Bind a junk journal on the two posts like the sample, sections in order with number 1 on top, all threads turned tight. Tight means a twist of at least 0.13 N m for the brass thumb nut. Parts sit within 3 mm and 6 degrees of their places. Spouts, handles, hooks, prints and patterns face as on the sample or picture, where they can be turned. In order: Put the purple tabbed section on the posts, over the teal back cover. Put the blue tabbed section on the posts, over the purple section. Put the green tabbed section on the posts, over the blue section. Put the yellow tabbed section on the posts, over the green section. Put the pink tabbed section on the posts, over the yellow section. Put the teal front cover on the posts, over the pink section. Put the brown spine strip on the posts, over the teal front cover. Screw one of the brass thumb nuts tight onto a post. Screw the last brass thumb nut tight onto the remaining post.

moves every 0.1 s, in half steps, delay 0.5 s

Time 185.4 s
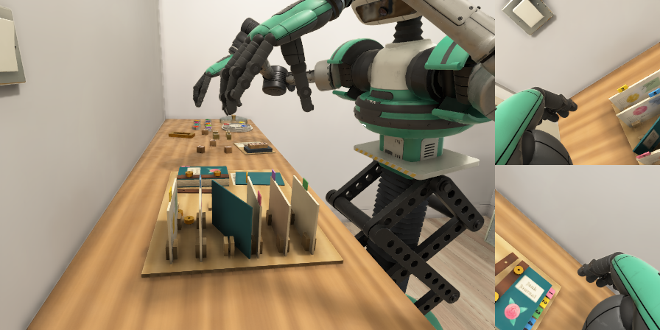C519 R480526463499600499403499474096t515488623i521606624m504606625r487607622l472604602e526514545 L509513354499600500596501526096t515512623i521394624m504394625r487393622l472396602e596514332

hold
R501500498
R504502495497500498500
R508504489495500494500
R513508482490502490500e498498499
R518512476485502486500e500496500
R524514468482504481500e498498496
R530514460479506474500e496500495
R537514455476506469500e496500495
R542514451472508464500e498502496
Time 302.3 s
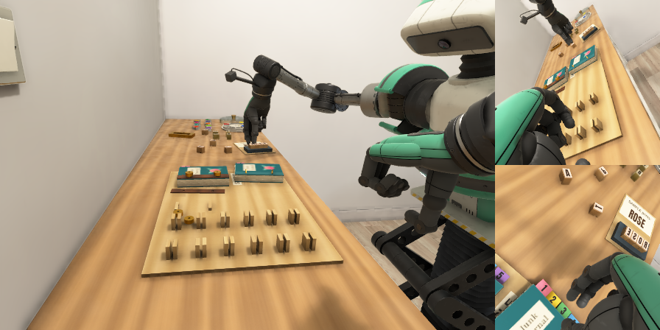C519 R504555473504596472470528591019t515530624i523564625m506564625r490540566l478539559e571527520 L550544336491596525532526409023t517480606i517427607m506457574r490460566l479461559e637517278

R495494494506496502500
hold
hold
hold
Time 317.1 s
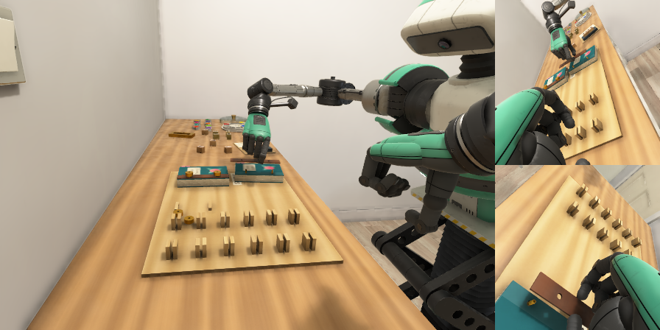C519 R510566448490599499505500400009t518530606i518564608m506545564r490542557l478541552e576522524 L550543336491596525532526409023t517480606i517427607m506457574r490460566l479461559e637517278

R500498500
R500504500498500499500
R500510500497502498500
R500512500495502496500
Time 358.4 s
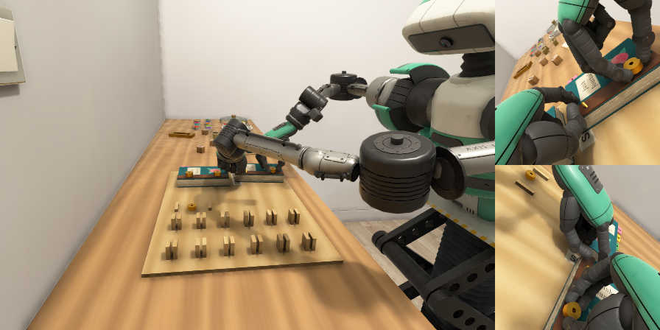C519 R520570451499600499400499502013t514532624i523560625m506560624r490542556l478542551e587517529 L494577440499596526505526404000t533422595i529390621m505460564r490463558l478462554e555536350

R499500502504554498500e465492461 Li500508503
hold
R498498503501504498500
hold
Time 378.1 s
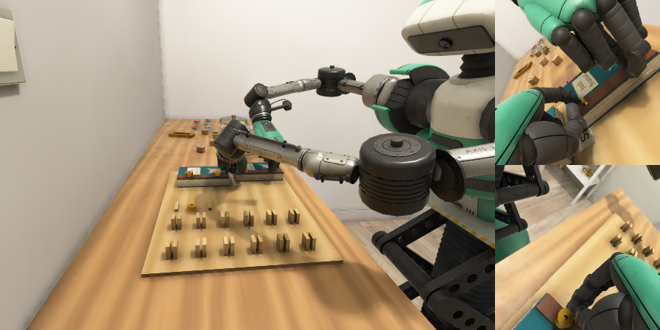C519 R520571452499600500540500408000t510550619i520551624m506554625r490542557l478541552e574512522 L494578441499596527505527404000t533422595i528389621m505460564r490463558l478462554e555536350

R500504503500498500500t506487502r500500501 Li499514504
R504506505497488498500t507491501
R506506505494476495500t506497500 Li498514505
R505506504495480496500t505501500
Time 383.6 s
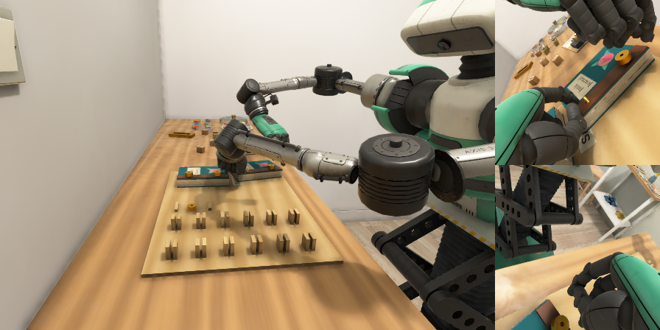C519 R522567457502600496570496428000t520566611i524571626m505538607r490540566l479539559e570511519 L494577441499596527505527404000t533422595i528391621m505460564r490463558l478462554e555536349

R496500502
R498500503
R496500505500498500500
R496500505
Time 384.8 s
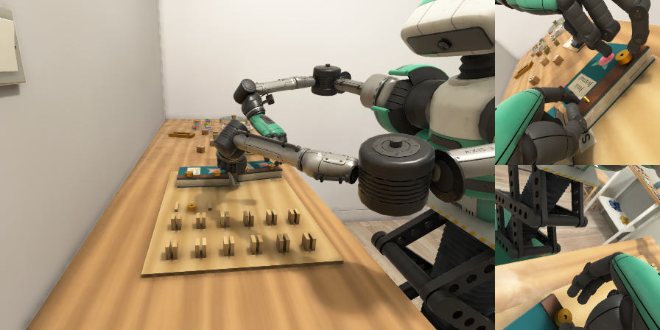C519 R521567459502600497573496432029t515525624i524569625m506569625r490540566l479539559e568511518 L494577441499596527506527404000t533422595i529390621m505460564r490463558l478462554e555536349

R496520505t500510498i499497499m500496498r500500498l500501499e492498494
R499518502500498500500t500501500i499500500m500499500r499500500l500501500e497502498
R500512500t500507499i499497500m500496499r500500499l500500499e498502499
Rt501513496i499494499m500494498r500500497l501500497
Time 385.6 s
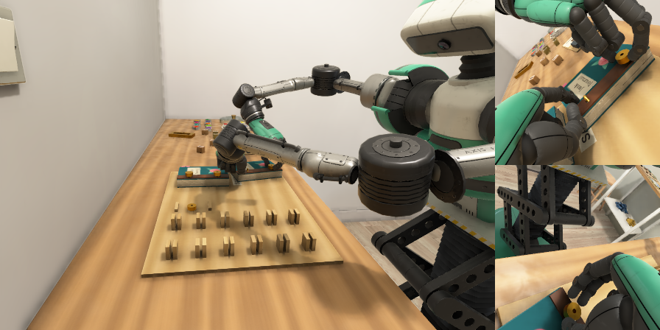C519 R520571460502600498575497434022t515530623i523568625m506566625r490540565l478540559e567511518 L494577441499596527505527404000t533422595i529390621m505460564r490463558l478462554e555536349

Rt500499500
Li500513504
R499500502500502500500
R499500502497514498500
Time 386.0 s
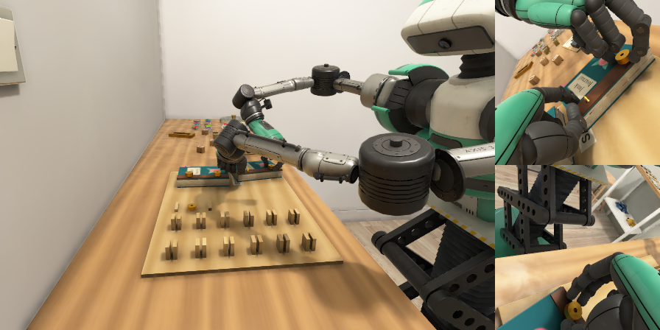C519 R520571460502600498576497434025t515527624i524567625m506567626r490540566l479539559e567511517 L494577441499596527505527404000t533422595i529390621m505460564r490463558l478462554e555536350

R497500500495526496500
R497502500495520496500
R500500500498508499500 Li500513503
R500500500
hold
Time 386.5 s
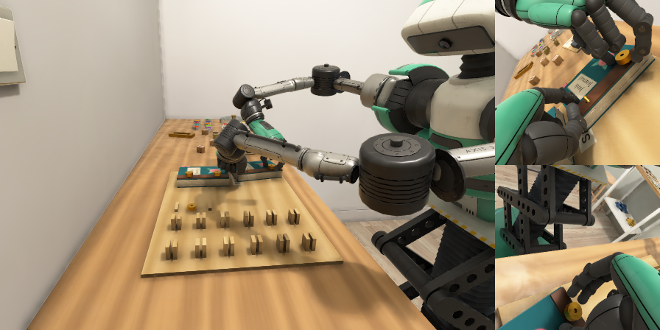C519 R520571460502600498575497434030t515524625i524569626m506569625r490540566l479539559e568511518 L494577441499596527505527404000t533422595i529390622m505460564r490463558l478462554e555536349

Rt500504500i500497500m500497500 Li499514503
R498500499t500506500i500495500m500495500
R500500497t500506500i500494500m500495500
Rt500505500i500494500m500495500 Li500515504
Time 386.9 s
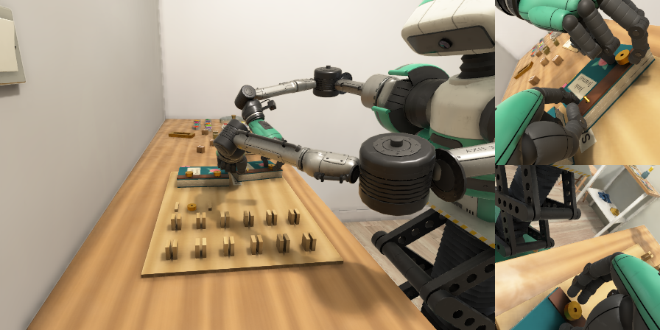C519 R520571460503600495566494425030t515524625i524569626m506569625r490540566l479539559e570512520 L494577441499596527505527404000t533422595i529390622m505460564r490463558l478462554e555536349

Rt500505500i500494500m500495500
Rt500500499i500494500m500495500
Rt500502499i500498499m500499499
Rt501518494i498493497m499493496r500500499l500500499
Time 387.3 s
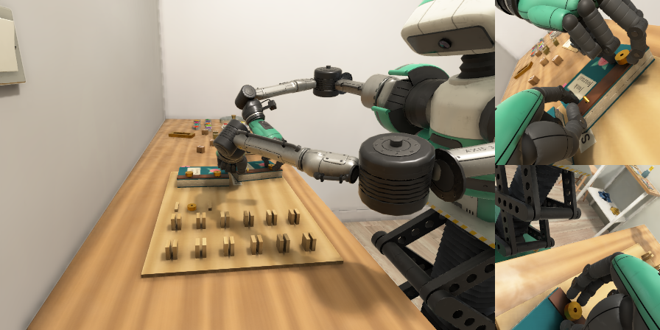C519 R520571460503600495566494425022t515529625i524565626m506565625r490540566l479539559e570512520 L494577441499596527505527404000t533422595i528391621m505460564r490463558l478462554e555536350

Rt503533487i497486494m499486493r500500497l500500497
Rt505542479i496480491m499481490l501500497
Rt506540479r500500497 Li499515505
Rr500500497l501501498
Rl500500498 Li499514504
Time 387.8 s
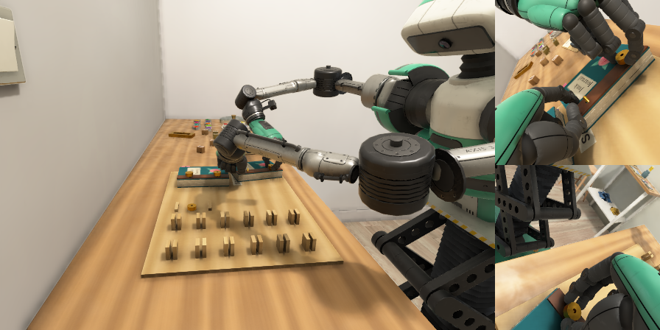C519 R520571460503600495566494425015t515530624i524560626m506561625r490540566l479539559e570512520 L494577441499596527505527404000t533422595i529391621m505460564r490463558l478462554e555536350

R501500498498504499500r500500497l500500498 Li499514504
R501500498498516499500l500500498
R501500498500530500500r500501497l500501498
R501500498500536500500
R500500500500534500500 Li499513504
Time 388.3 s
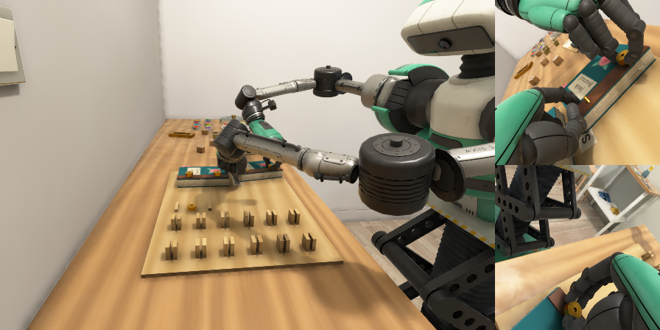C519 R520571460503600495566494425011t515534624i523559625m507561625r490540562l479540556e570512520 L494577441499596527505527404000t533422595i529391622m505460564r490463558l478462554e555536350

R500500500500522500500r500501499l500501498
Li499513503
R500500500498502499500
Rm498480490r499501499
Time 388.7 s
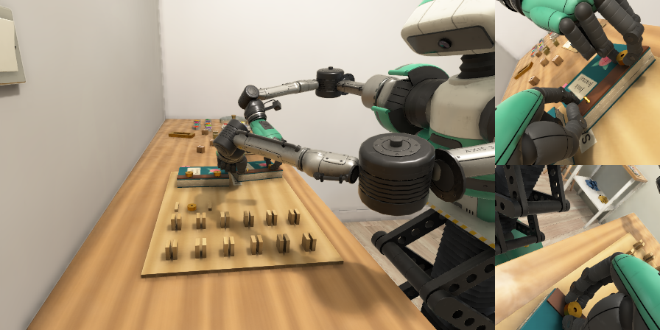C519 R520571460502600494557494418011t515534624i523559625m507561625r490540559l479540553e573513522 L494577441499596527505527404000t533422595i529391622m505460564r490463558l478462554e555536350

R501500498500502500500
R501500498500516500500
R502500501500530500500 Li499512504
R502500501500536500500
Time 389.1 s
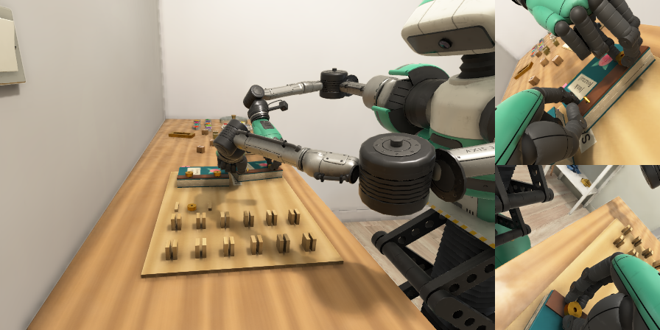C519 R520571460501600494542494410011t515534624i523559625m507561625r490541557l478541551e577514524 L494577441499596527505527404000t533422595i529391622m505460564r490463558l478462554e555536349

R500500500500536500500t508539479m495479488r500501499
R500500500498536499500
R498500499498534499500
R498500499500522500500t509539479m500480490 Li500512503
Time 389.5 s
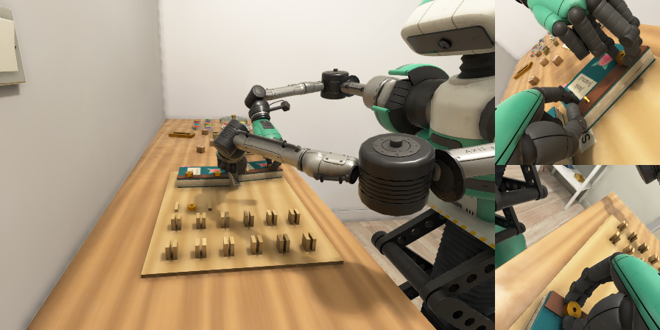C519 R520571460501600494535494406012t514533624i524559625m510561625r490542556l478542551e578515525 L494577441499596527505527404000t533422595i529391621m505460564r490463558l478462554e555536350

Rt506538480m501481491
hold
hold
Rt502529487i498485494m502486493
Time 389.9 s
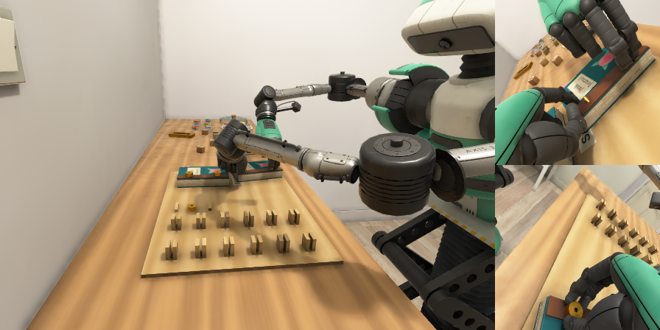C519 R521571460500600493512493401011t514534624i523559625m505561625r490543556l478542551e586517529 L494577441499596527505527404000t533422595i528390622m505460564r490463558l478462554e555536349

Rt500510497i499495498m501496498
Rt499499500i500501500m500501500
Rt499499500i499501500m500502500
R498500499t499499500i499501500m500502500
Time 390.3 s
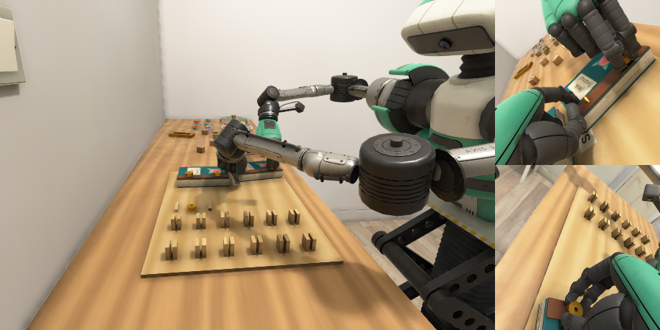C519 R521571460499600493502493400009t518535624i523559625m503559624r490543556l478542551e588518530 L494577441499596527505527404000t533422595i529391621m505460564r490463558l478462554e555536349

Rt500499500i499502500m500502500 Li500511504
Rt499494499i500506500m500506500r500499501l500499501
Rt498493499i500508499m502506500r500499502
Rt497494500i500505500m503504500r500498506l500499504
Rt498498500i500501500r500499504l501499504
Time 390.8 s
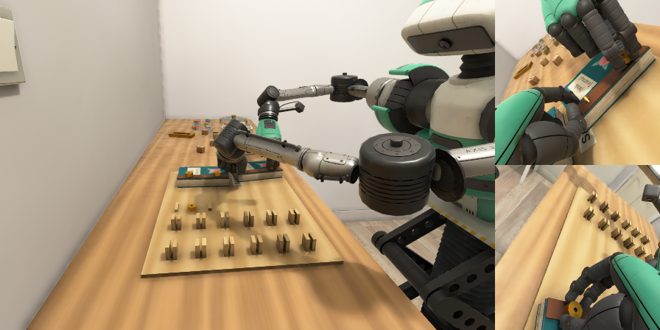C519 R520571460499600493502493400013t518533624i524561625m502560625r490543556l478542551e588518530 L494577441499596527505527404000t533422595i529391621m505460564r490463558l478462554e555536349

Rt499500501l501499506 Li499511503
Rm501500500r500500502
Rl501500504
R497498498507500500500r500500502l500500502 Li499511503
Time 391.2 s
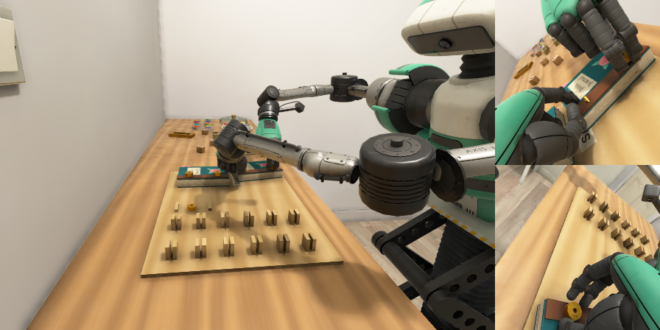C519 R520571460499600493502493400024t517527624i523567625m503566625r490542557l478541551e588518530 L494577440499596527505527404000t533422595i529390622m505460564r490463558l478462554e555536349

R496496495514494501500r500500502l500500501
R498496496512456501500r500500502e452472481
R499500502504414501500r500500502
R496500502502396501500
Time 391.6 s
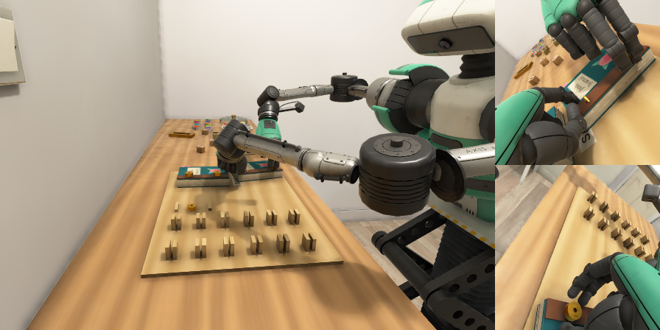C519 R520571460499600493502493400027t515525624i523568625m506567625r490541561l478539557e588518530 L494577440499596527505527404000t533422595i529390621m505460564r490463558l478462554e555536349

R498502499500392500500
R498500499500392500500e426478441 Li500511504
R500502500501392498500
R500502500501392498500
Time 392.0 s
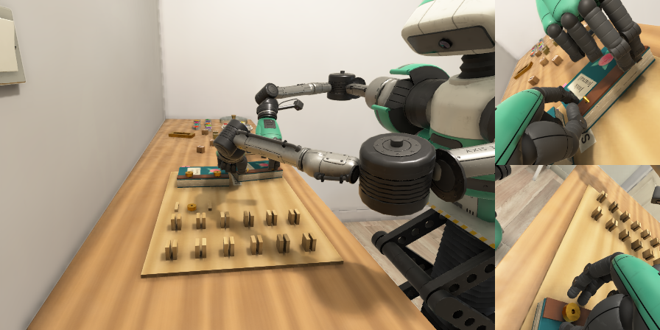C519 R520570459499600500516500401027t515525625i523568625m506567625r490541564l478539559e583515527 L494577441499596527505527404000t533422595i528390621m505460564r490463558l478462554e555536349

R501504498501400498500e456488452
R500500500501438498500
R500500500501478498500
R499500502500496500500 Li499511503
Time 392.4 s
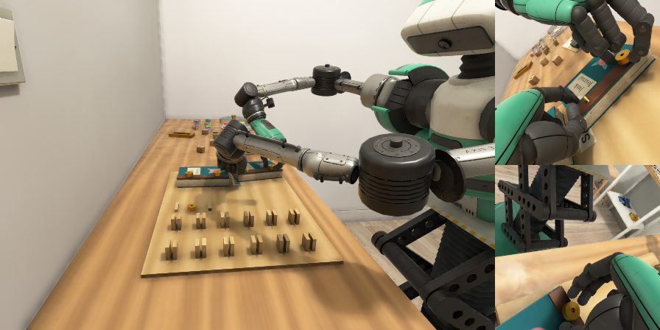C519 R520570460498600500581502442027t515525625i523568625m506567625r490541565l478539559e566510516 L494577440499596527505527404000t533422595i529390621m505460564r490463558l478462554e555536350

hold
Rt500504499i500498500m500498500 Li499511503
R500502500t500506500i500496501m500496501
R500504500i500496500
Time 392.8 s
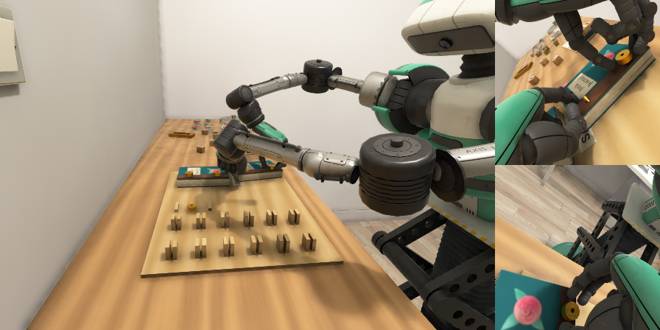C519 R520570459499600500600501504027t515525625i523568625m506567625r490541565l478539559e557508507 L494577440499596527505527404000t533422595i529390621m505460564r490463558l478462554e555536349

Rt500504500i500495500m500495500
Rt500502499i500498499m500499499
Rt500509497i500496499m500497498r500500499l501500499
R500500500500508500500t501516495i499494498m500494497r500500497l501500497
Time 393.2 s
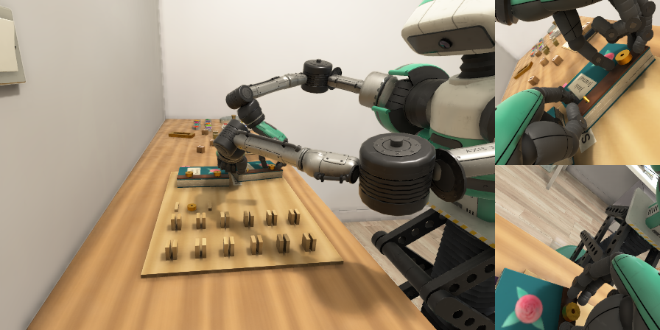C519 R520570460499600500600501506026t515526624i523567625m506567625r490541565l478539559e557508507 L494577441499596527505527404000t533422595i529390621m505460564r490463558l478462554e555536349

R499500502500544500500t502520493i499492497m500492496
R499500502500584500500m500493497r500500497l501500497
R500500500500602500500t502519493i499491497m499492497r500500497e547512551
R501498498498600499500t504518494m499491497l500500498
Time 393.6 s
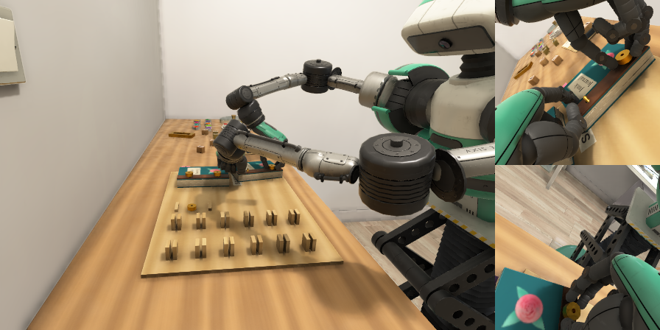C519 R520571459499600500600501506017t515530625i523562625m506562625r490541565l478539559e557508507 L494577440499596527505527404000t533422595i529390621m505460564r490463558l478462554e555536349

R501498498498562499500r500500497l500500498 Li499511503
R500498500498522499500t507518494l500500498
hold
Rm500491496r500501498l500501498
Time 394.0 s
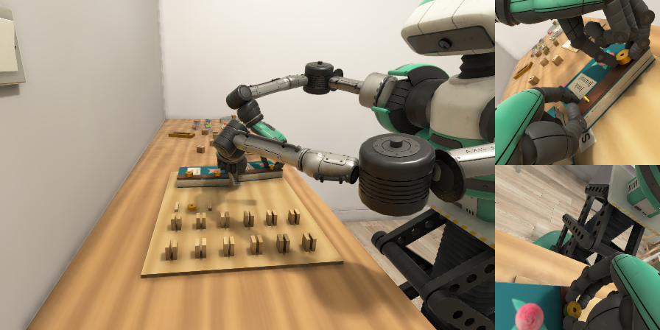C519 R520571460498600500599502483013t514533623i524561624m506561624r490541563l479539557e561510511 L494577440499596527505527404000t533422595i529390621m505460564r490463558l478462554e555536349

hold
hold
Rt506519494r500501499l500501499 Li499511504
R500498500
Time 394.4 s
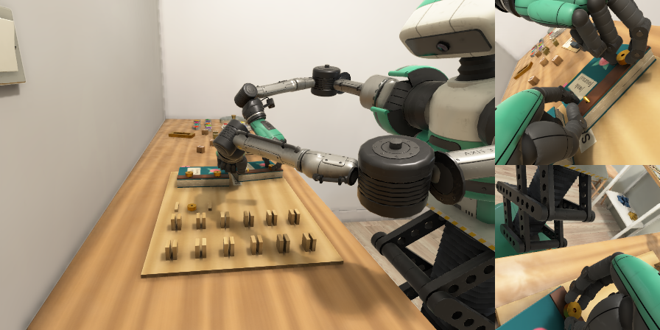C519 R520571460499600500574501432012t512533623i524559624m506561625r490540559l479539554e568512518 L494577441499596527505527404000t533422595i529391621m505460564r490463558l478462554e554537349

hold
Rt507518493r499501499
hold
Rt507517494m500492496
R500498500500510500500r500501500 Li498512503
R500498500500524500500t506518494i497492497m499491496e520494513
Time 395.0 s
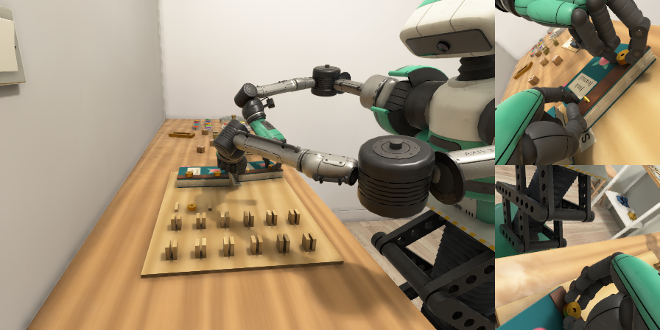C519 R520571459499600500574501433012t514533624i524560624m506561625r490542556l478541551e568512518 L494577440499596527505527404000t533422595i529390621m505460564r490463558l478462554e554537349

R500498500499534502500
R500498500499536502500i498491497
R500502500500530500500t504518494
hold
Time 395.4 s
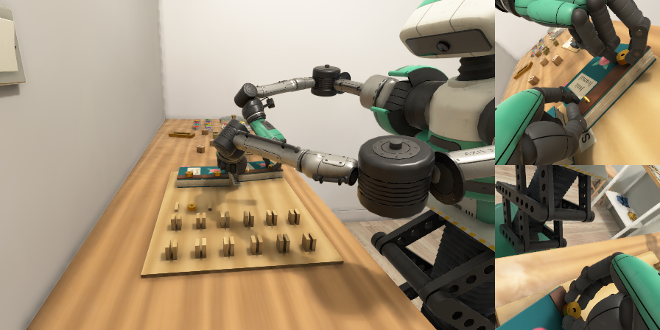C519 R520571459499600500573501432012t515533624i524560624m506561624r490543556l478541551e568512518 L494577440499596527505527404000t533422595i529390621m505460564r490463558l478462554e554537349

hold
hold
Rt503509497i499496499m500495498
Rt500499500i500499500m500499500
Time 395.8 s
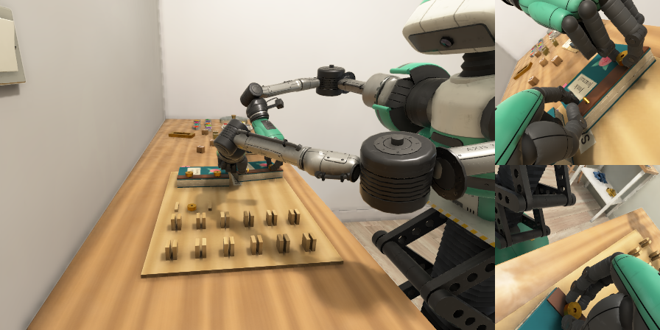C519 R520571459498600500558501418012t516533624i523560625m505561624r490543556l478541551e573512521 L494577441499596527505527404000t533422595i528391621m505460564r490463558l478462554e555536350

Ri500501500m500501500 Li499510504
Rt500499500i500501500m500501500
R499500502t501499500i500502500m500502500
Rt501498500i500503500m500503500 Li499510503
Rt500494500i500506500m500506500r500498503l500500502 Li500509503
Rr500499503l500499503
Ri500504500m501503500r500498506l501498506
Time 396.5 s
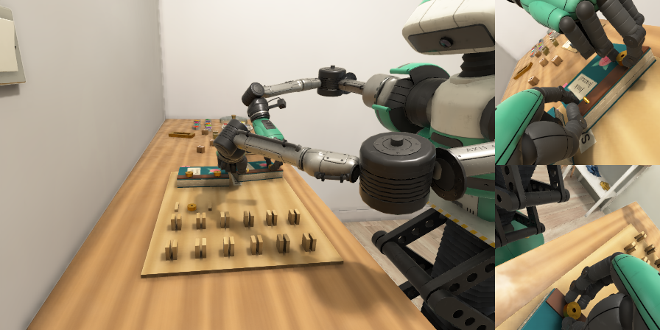C519 R520571459498600500552501415015t515531624i524561625m505562625r490543556l478541551e574512522 L494577441499596527505527404000t533422595i528391621m505460564r490463558l478462554e555536350

Rr500500504 Li499509503
Rr500500502l500500503 Li499508503
Rr500500502l500500502 Li499508502
R499500502498494499500r500500502
